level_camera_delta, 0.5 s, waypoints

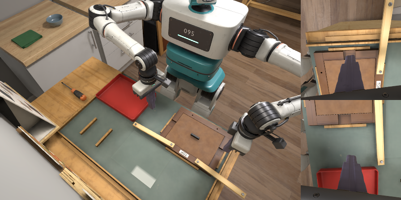R -10 697 480, 5 100 -4, -73 1 -68, 0. L 276 706 282, -7 100 4, -51 0 -86, 0. Base. Camera 798, -2 81 59, 100 2 0

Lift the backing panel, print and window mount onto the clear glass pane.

R589510453497478499500 L497502509500511501501 B500500500
